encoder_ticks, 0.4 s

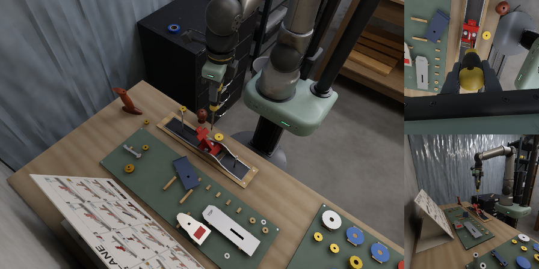R joints 1 -2 -5 110 0 72 68, 416 -42 1113, 0 0 -100, -96 -28 0, 31. Torso joints 482. Base. Camera 846 237 1639, -46 -34 -82, -62 78 3
2057,2024,1986,3303,2044,2862,2820,31,482,0,0,2048

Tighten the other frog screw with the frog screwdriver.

2051,2028,1978,3286,2047,2875,2407,22,482,0,0,2048
